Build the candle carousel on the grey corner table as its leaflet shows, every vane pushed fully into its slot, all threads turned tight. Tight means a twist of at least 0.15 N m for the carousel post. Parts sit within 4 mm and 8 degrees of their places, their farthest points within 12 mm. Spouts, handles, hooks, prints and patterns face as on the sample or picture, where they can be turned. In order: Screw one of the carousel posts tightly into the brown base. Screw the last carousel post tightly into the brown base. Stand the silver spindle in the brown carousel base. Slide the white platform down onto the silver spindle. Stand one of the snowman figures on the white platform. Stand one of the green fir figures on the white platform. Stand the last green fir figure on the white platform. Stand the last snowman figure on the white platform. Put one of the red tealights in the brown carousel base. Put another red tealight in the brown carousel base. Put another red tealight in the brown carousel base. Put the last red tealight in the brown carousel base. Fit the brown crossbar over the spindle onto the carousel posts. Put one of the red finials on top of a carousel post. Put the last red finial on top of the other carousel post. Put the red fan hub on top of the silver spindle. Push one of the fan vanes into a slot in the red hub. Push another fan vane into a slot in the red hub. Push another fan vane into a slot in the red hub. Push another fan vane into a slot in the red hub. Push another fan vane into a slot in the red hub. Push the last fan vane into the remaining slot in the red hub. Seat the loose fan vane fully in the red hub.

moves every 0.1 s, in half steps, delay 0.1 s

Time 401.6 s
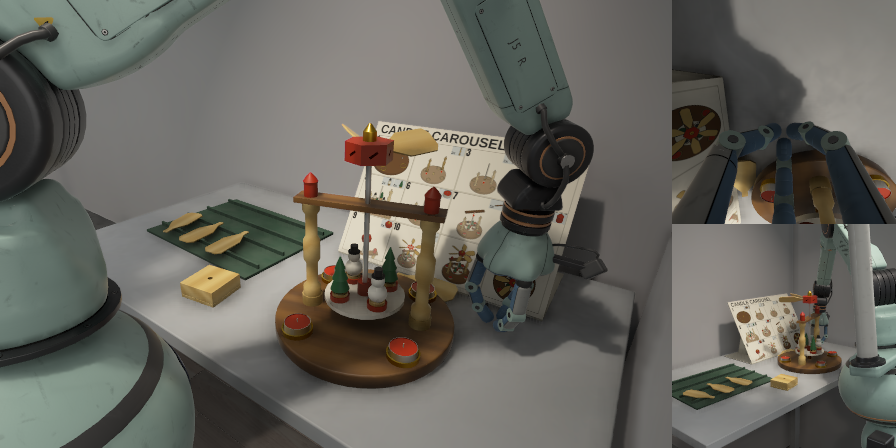C524 R559590378497600509418502443008t500488647i510506647m490506647e507462361

R500498500498464498500
R498498502498464498500
R498500502498464498500
R498500502498464498500
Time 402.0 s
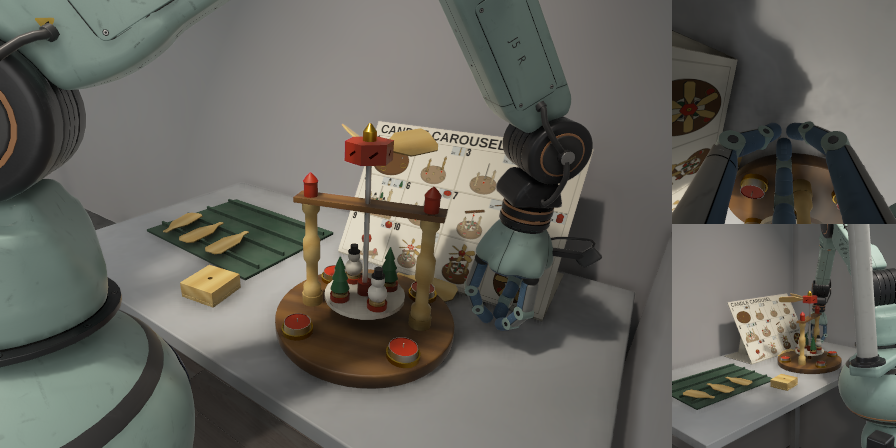C524 R559589378496600507437503422008t500488647i510506647m490506647e507461361

R498498500498464498500
R498498502500464498500
R498500502500464498500
R498500502498462498500
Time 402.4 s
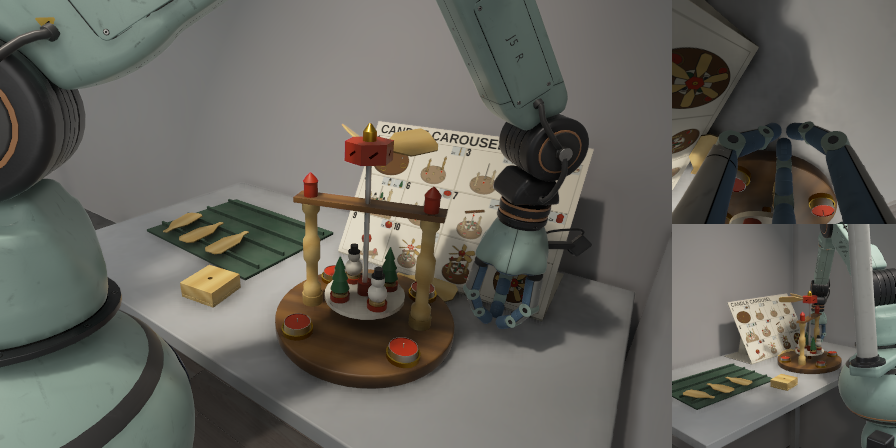C524 R559589378496600505460503408008t500488647i510506647m490506647e507461362

R498498502498462498500
R498498502498464498500
R498500502498464498500
R498500500498464498500
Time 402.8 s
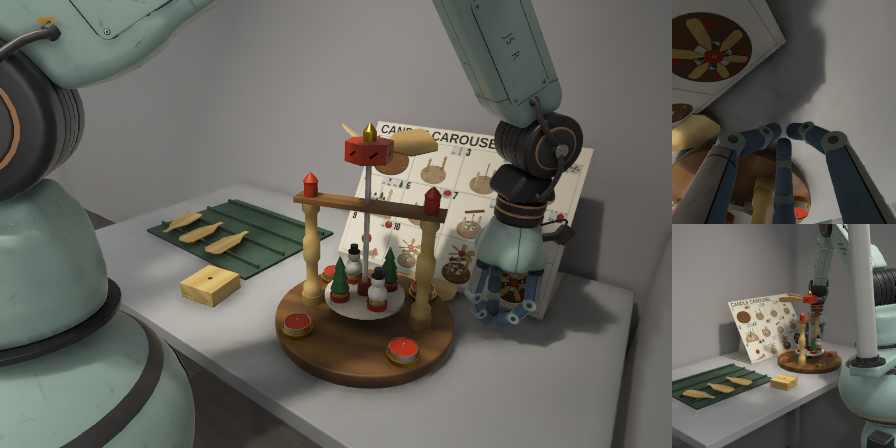C524 R558589379497600502488502401008t500488647i510506647m490506647e506461363

R498498500500464498500
R498498502500464498500
R498498502498464496500
R498500502498464496500
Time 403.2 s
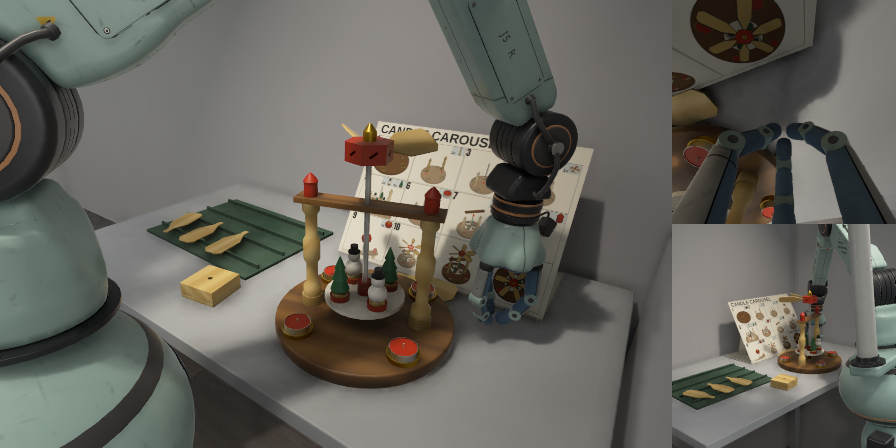C524 R558589379499600501515501401008t500488647i510506647m490506647e505460363

R498500502498464498500
R500498502498468500500
R500498500500474498500
R498500500500486498500
